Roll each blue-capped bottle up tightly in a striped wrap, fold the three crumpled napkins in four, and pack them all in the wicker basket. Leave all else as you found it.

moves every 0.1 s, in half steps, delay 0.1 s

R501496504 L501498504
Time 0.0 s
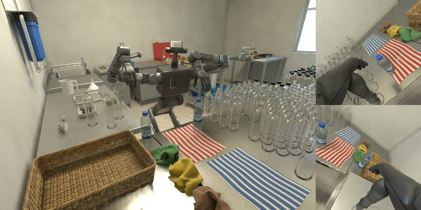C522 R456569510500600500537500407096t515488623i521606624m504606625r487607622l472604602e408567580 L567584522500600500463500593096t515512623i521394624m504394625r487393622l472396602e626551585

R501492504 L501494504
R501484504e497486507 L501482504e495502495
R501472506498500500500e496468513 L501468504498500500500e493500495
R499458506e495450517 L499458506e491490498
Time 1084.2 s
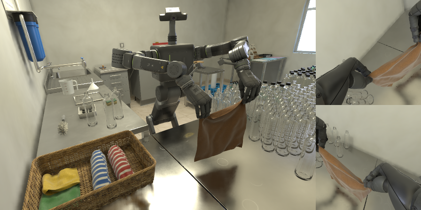C522 R547577410527595515549500413000t515544625i522552626m502548626r488547621l472549610e454522463 L597572429500600500477500597000t516455624i522447626m507451626r487453621l472451610e626517525

hold
hold
hold
hold
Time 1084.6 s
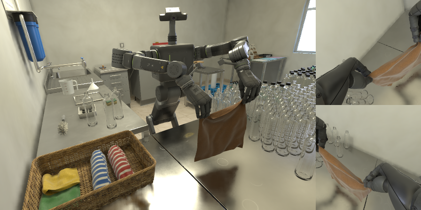C522 R547577410527595515549500413000t515544625i522552626m502548626r488547621l472549610e454522463 L597572429500600500477500597000t516455624i522447626m507451626r487453621l472451610e627517525

hold
hold
R501508504 L501508504
R499520504 L501520504
R499536506 L501536506
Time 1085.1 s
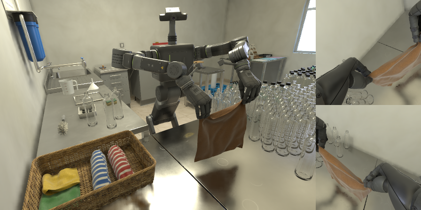C522 R547578410527595515549500413000t515544625i522552626m502548626r488547621l472549610e454522463 L597573429500600500477500597000t516455624i522447626m507451626r487453621l472451610e627517525

R500546508 L500544508
R496554513 L497554515
R494556520 L492558522
R490550531 L488552533
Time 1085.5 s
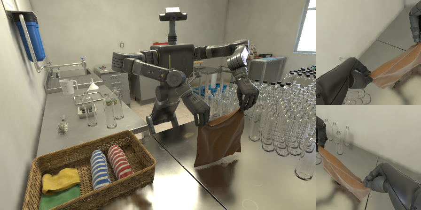C522 R547588411527595515549500413000t515544625i522552626m502548626r488547621l472549610e454526463 L596583431500600500477500597000t516455624i522448626m507451626r487453621l472451610e628521525

R488546539 L482546544
R484542544e481510506 L484542550e517508513
R485544546 L484544550
R483542548 L483544548
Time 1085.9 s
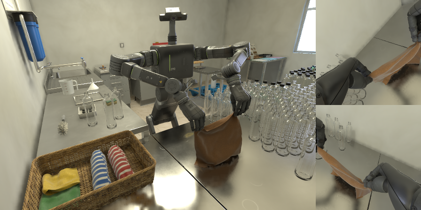C522 R544598419527595515549500413000t515544625i522552626m502548626r488547621l472549610e450530464 L593593439500600499477500597000t516455624i522448626m507451627r487453621l472451610e631525527

R483540548 L483544548
R483540548 L482542551502500500500
R483540548 L482542553
R483540548 L482540551
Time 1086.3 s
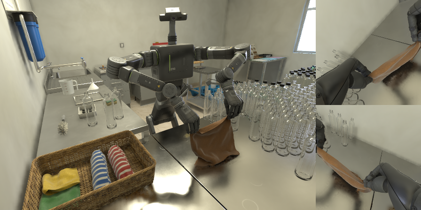C522 R540607428527595515549500413000t515544625i522552626m502548626r488547621l472549610e445534466 L589602448500600500477500597000t516455624i522447626m507451627r487453621l472451610e634528529

R484538550502500502500 L484540550502500500500e507514507
R482538551504500501500 L484540550504500501500
R482538551504500501500 L482538553
R482538551505500503500 L482538553504500501500
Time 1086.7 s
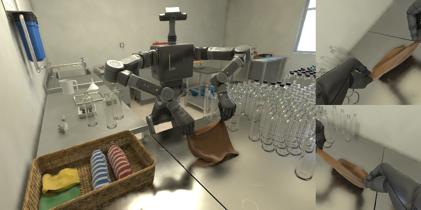C522 R537615437527595517549502413000t515544625i522552626m502548626r488547621l472549610e441539468 L586610458500600502477498597000t516455624i522447626m507451626r487453621l472451610e636532531

R480534553505500503500e484514509 L480536555506502501500
R480530555505500503500e486512509 L480532555507502503500
R479530555505500503500 L481530557507500503500
R482526551505500505500 L482526553506500501500e503514504
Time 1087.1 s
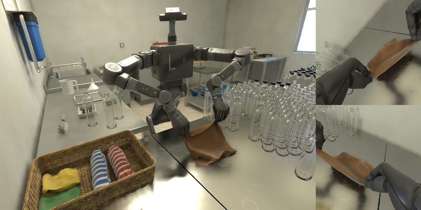C522 R533622448525595520549505413000t515544625i522552626m502548626r488547621l472549610e437542470 L582617469499600505477494597000t516455624i522447626m507451626r487453621l472451610e637536532

R483522548507500505500 L483522548506500501500e500508500
R488516539 L487516537506500501500
R489510529504500501500 L491510528504500501500
R495504515 L495504515
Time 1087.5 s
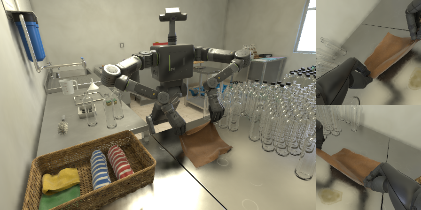C522 R529627456523595523549509413000t515544625i522552626m502548626r488547621l472549610e435545472 L578622478498600510477490597000t516455624i522447626m507451627r487453621l472451610e637539533

hold
hold
hold
hold
R503494495500500502500 L504494497
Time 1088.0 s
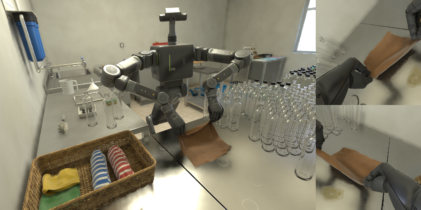C522 R529627457523594524549510413000t515544625i522552626m502548626r488547621l472549610e434546472 L578622479498599510477490597000t516455624i522447626m507451627r487453621l472451610e637539533

R507490486 L508492488502500502500
R513488475503500504500 L512488477504500501500
R516488466505500503500 L516488470506500501500
R518490458507500505500e533476479 L517490462507500503500
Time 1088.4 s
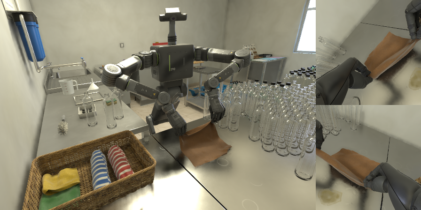C522 R530626454521594525548512413000t515544625i522552626m502548626r488547621l472549610e436545471 L579621475497599512477488597000t516455624i522447626m507451627r487453621l472451610e637538533

R519494453507500505500e538476478 L520494457509500502500
R521498451509500504500 L520498455509500502500
R520504449509500506500 L521504453511498502500
R519510451509502506500 L521516455511498504500
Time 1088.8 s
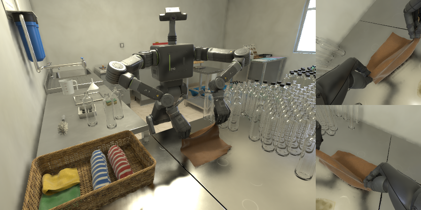C522 R534625444519593531548519414000t515544625i522552626m502548626r488547621l472549610e443540467 L583620466496598518477481596000t516455624i522447626m507451627r487453621l472451610e635537530

R517516454509502506500 L520522457513498504500
R516522456511502506500 L518528460513498504500e468516474
R516524458512502508500 L516528460511498502500
R517526462510502508500 L517532462511498502500
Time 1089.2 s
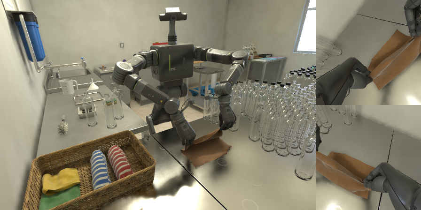C522 R537629435515591538546528416000t515544625i522552626m502548626r488547621l472549610e453541463 L586625458493596527477472593000t516455624i522447626m507451627r487453621l472451610e630539526

R515528464509502506500 L518536466513498502500
R514528467509502506500 L518538468511498504500
R510532469509502506500 L515542473511498504500
R511528475509502504500 L512540477509498502500
